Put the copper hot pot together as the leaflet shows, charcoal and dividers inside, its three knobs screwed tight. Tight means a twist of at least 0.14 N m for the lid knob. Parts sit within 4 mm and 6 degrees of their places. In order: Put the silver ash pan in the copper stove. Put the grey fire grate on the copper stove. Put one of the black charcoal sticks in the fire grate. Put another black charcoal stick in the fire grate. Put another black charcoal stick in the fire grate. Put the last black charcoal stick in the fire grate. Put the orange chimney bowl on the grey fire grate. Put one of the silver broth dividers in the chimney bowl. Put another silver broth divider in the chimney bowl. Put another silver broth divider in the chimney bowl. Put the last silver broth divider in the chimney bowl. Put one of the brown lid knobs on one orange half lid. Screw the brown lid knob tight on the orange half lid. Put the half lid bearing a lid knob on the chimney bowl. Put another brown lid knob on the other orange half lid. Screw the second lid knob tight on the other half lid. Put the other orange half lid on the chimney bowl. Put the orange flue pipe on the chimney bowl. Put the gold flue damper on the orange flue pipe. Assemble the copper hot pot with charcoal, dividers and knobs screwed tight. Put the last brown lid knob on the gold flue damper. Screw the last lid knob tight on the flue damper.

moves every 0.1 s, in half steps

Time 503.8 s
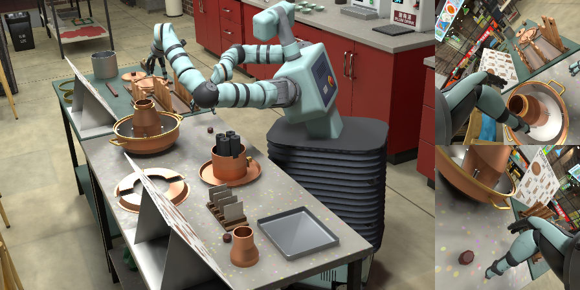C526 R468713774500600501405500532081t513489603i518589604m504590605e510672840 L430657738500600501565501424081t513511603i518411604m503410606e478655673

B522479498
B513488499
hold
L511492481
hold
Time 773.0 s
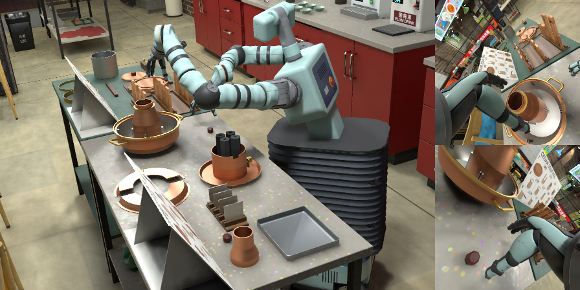C526 R469713770500600501405500532081t513489603i518589604m504590605e511672835 L431658734500600501565501424081t513511603i518411604m503410606e480655667

B524478499
R498502511 B525477499
B518483500
hold
hold
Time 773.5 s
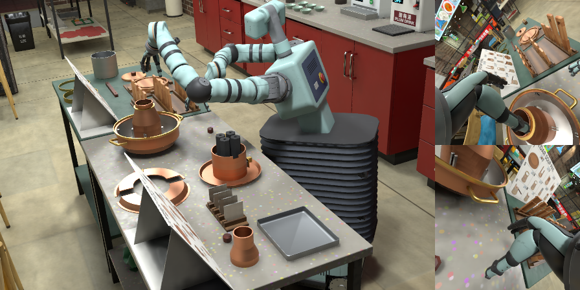C526 R463714783500600499405500532081t513489603i518589604m504590605e506672847 L425658748501600500565500424081t513511603i518411604m503410606e474655679

hold
hold
hold
hold
hold
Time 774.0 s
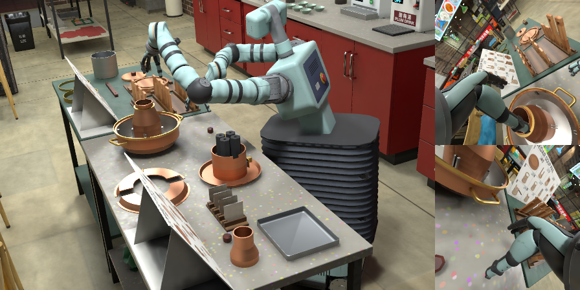C526 R463714782500600500405500532081t513489603i518589604m504590605e506672847 L425658747501600500565500424081t513511603i518411604m503410606e474655679

hold
hold
hold
hold
hold
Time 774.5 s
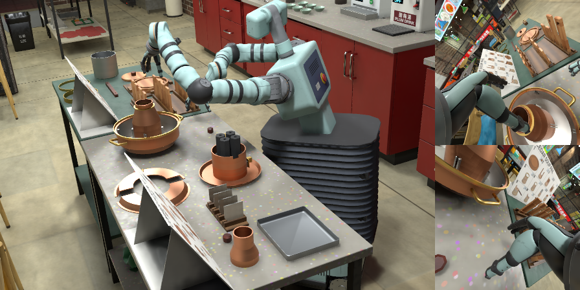C526 R464714782500600500405500532081t513489603i518589604m504590605e506672847 L425658747501600500565500424081t513511603i518411604m503410606e474655679

hold
hold
hold
hold
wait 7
B499501500
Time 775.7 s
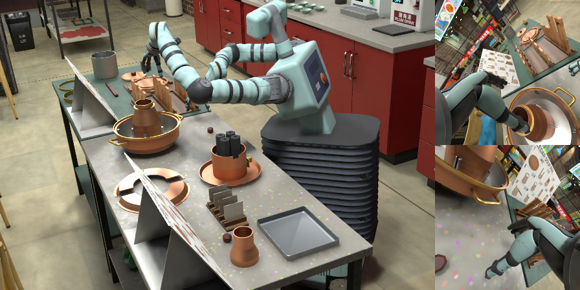C526 R464714782500600500405500532081t513489603i518589604m504590605e506672847 L425658746501600501565500424081t513511603i518411604m503410606e474655679

B492507500
B482517499
B476523498
B477522499
B486514500
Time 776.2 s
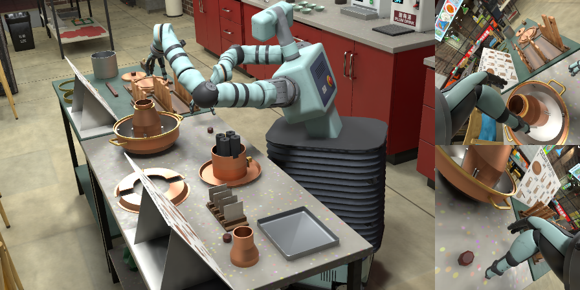C526 R469713770500600500405500532081t513489603i518589604m504590605e511672835 L431657734500600501565501424081t513511603i518411604m503410606e480655667

hold
hold
hold
hold
hold
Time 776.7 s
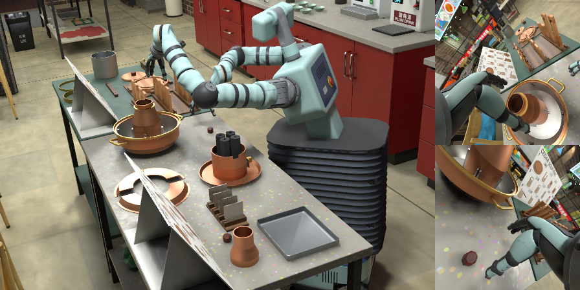C526 R469715771500600499405501532081t513489603i518589604m504590605e512672834 L430658736501600500564499424081t513511603i518411604m503410606e480655666

hold
hold
hold
hold
hold
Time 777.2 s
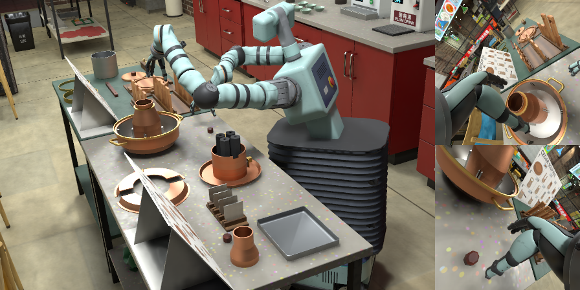C526 R469714770500600500405500532081t513489603i518589604m504590605e512672834 L431658734501600500565500424081t513511603i518411604m503410606e480655666

hold
hold
B501499500
B507493500
B516484499
